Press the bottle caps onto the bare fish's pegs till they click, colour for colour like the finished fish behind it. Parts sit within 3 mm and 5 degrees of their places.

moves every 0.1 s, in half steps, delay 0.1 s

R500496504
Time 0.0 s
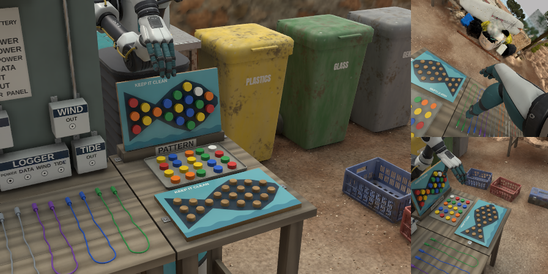C526 R471609584500600500545500411096t515488623i521606624m504606625r487607622l472604602e447621653

Rm500498500
Ri498500500m500481499r500489501l500498501
Ri496500500m500456485r500458494l502476507
Ri495500500m502444462r502436467l506446496
Rm502458456r503448447l507438468
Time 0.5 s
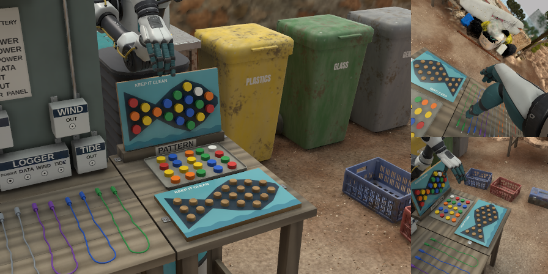C526 R471609584500600501545500411086t515488623i518605624m504574618r487579621l473590608e447621652

Ri498500500m502481468r502475456l504461454
Rl502488462
Rm500498493
Rm500500495r500501495l501500494
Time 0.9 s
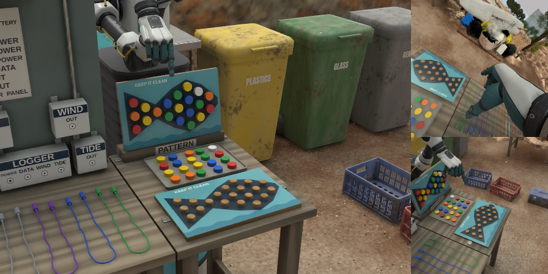C526 R471609584500600501545500411071t515488623i516605624m506544579r490539571l478539563e447621652

Rr500500498l500500498 B500502499
Rr500500498 B499506496
Rr500500498 B497512492
Rr500500498 B496518488
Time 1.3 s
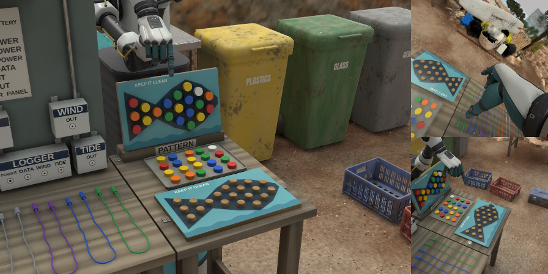C526 R470609584500600501545500410072t515488623i516605624m506544574r490539568l479539560e447621653

B494524484
Rr500501499 B493530480
B492536477
B492541473
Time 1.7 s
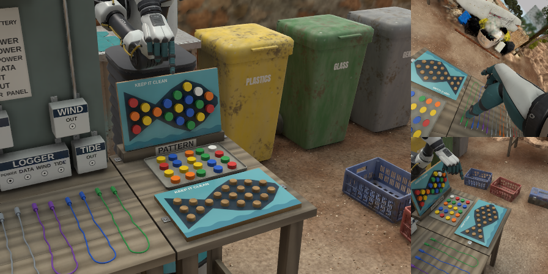C526 R471609590500600501540500408072t515488623i516605624m506544574r490540566l478539560e451621659

B491545470
B490550467
B489553465
B489556463
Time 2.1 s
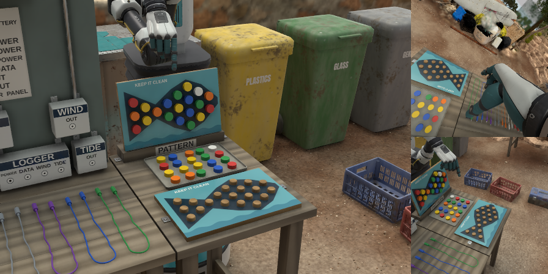C526 R474609600500600501532500405072t515488623i516605624m506544574r490540566l478539560e459621670

B488560461
B488562459
B488563459
B488565457
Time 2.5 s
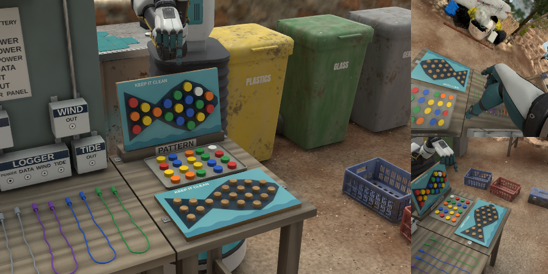C526 R478609612500600500521500402072t515488623i516605624m506544574r490540566l478539560e471621682

B487565457
R504496502 B487564458
B487563458
B488562459
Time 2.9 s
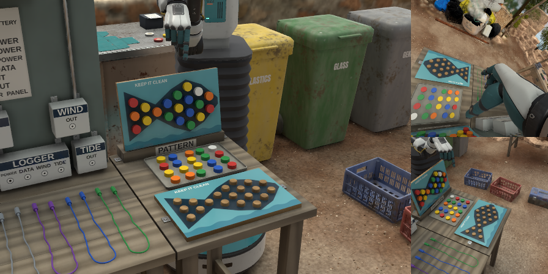C526 R484609624500600500509500400072t515488623i516605624m506544574r490540566l478539560e485621695

B489560460
B489558462
B489554465
B489551467
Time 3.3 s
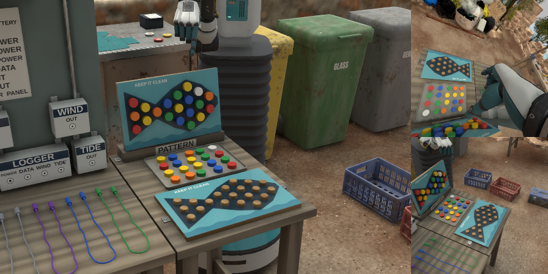C526 R491609635500600500498500400072t515488623i516605624m506544574r490540566l478539560e500621705

B491546469
B492542472
B492536476
B493531480
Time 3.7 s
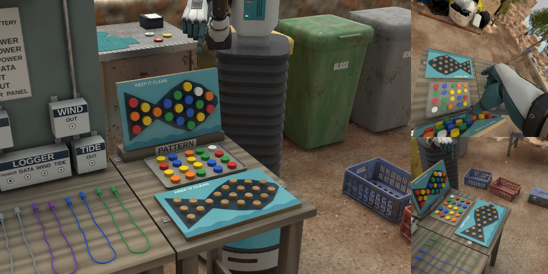C526 R497609642500600500490500401072t515488623i516605624m506544574r490540566l478539560e512621712

B494526483
B496520487
B497514491
B498507495
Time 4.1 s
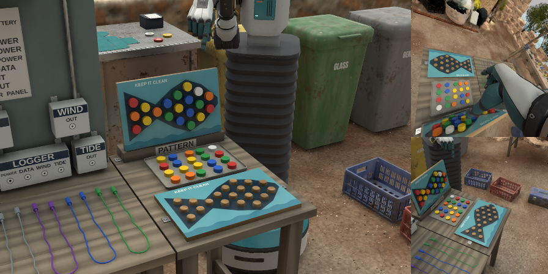C526 R501609646500600500485500401072t515488623i516605624m506544574r490540566l478539560e520621715

B500503498
B503504498
B506508496
B510513493
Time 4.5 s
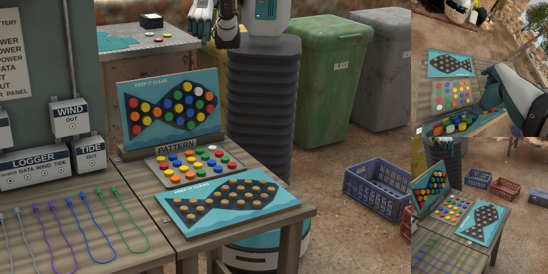C526 R500609646501600500484500401072t515488623i516605624m506544574r490540566l478539560e521621715

B513518491
B517523489
B520528487
B523532484
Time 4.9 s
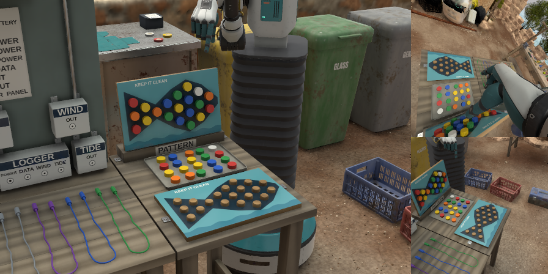C526 R504609641500600500482500402072t515488623i516605624m506544574r490540566l478539560e526621710

B526536482
R503498501 B528538481
B532542479
B534546477
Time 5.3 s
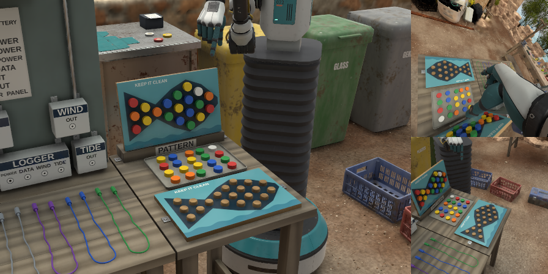C526 R509609631500600500477500403072t515488623i516605624m506544574r490540566l478539560e534621700

B537550475
B539552474
B541555473
B542556472
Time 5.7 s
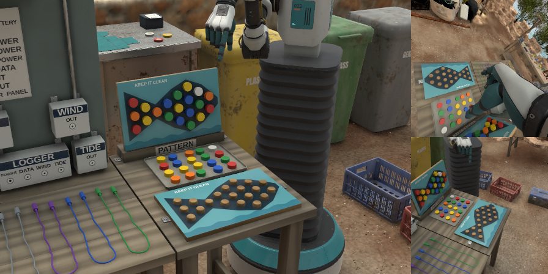C526 R516609617500600500470500405072t515488623i516605624m506544574r490540566l478539560e545621684

B544559470
B545560470
B546562469
B547563469
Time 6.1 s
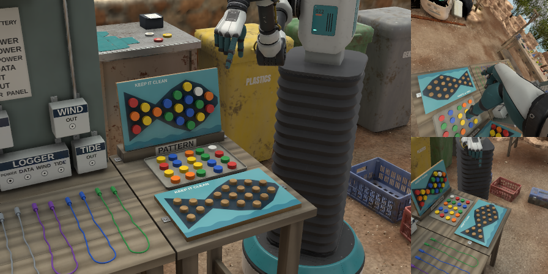C526 R522609600501600500462500408072t515488623i516605624m506544574r490540566l478539560e557621665

B548564468
B548563468
B548563468
B548563469
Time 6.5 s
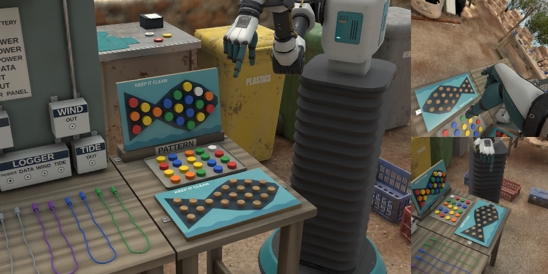C526 R527609581500600500454500411072t515488623i516605624m506544574r490540566l478539560e567621643

B546562469
B546561470
B545560470
B543558471
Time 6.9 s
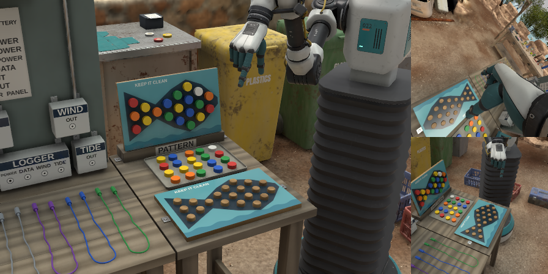C526 R530609562501600500446500416072t515488623i516605624m506544574r490540566l478539560e576621620

B541555472
B540553473
B538550475
B535547477
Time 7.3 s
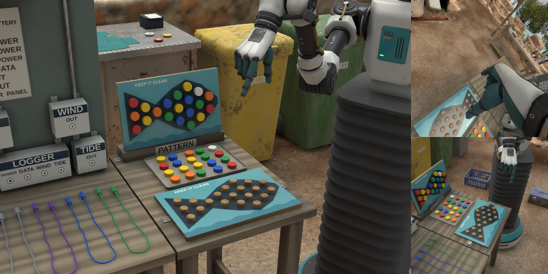C526 R532609545500600500440500420072t515488623i516605624m506544574r490540566l478539560e582621599

B533545478
B530541480
B527537481
B524533483
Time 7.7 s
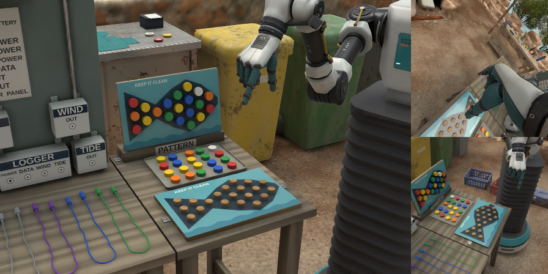C526 R532609532500600500435500424072t515488623i516605624m506544574r490540566l478539560e586622582

B521529485
B518525488
B515520490
B511516493
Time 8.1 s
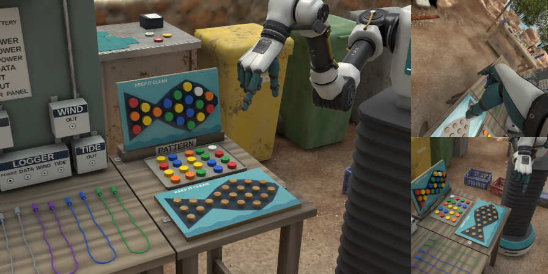C526 R532609523501600500432500427072t515488623i516605624m506544574r490540566l478539560e588622571

B508511495
B504506497
hold
hold
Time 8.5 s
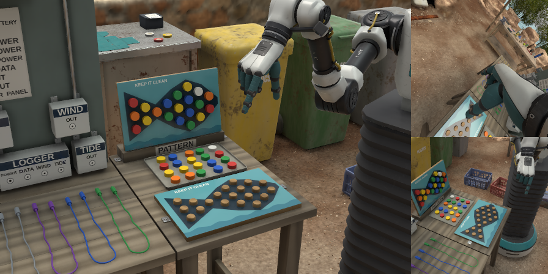C526 R532609520500600500431500428072t515488623i516605624m506544574r490540566l478539560e588622566

hold
hold
hold
hold
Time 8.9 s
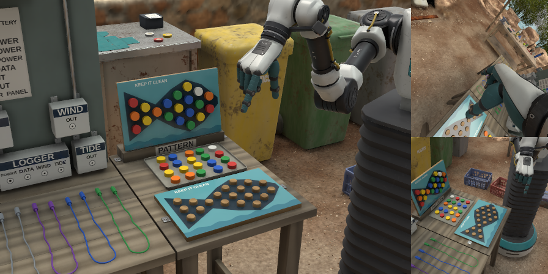C526 R532609521501600500431500428072t515488623i516605624m506544574r490540566l478539560e588621566

hold
hold
hold
R492512517500506500500t500510501i499490501
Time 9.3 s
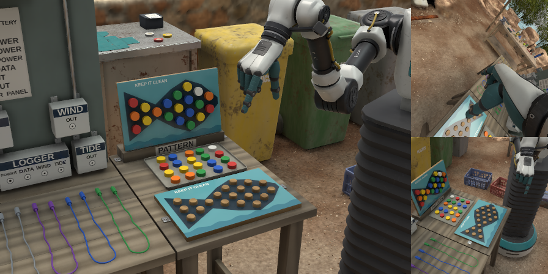C526 R532609521501600500431500428072t515488623i516605624m506544574r490540566l478539560e588621566

R481530536500514500500t500512501i499489501
R464552559500518500500t500513501i500487501
R455562574500518500500t500512500i500487500
R450570582500518500500t500513500i500487500
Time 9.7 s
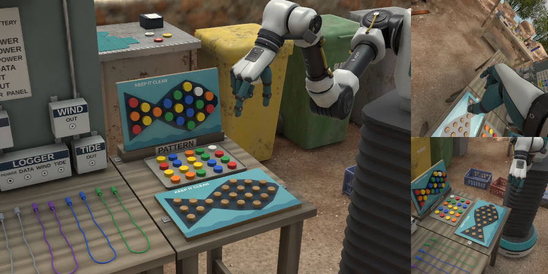C526 R527617529501600500425500434052t515501624i515592625m506544574r490540566l478539560e586627570

R450570585501518502500t500513500i500488500
R452570581501518502500t500502500i500498500
R452570581500518500500t500509500i501491500m500500499r500500499l501500499
R451570579500518500500t500502500i500496500m501500500r500500501l501500500
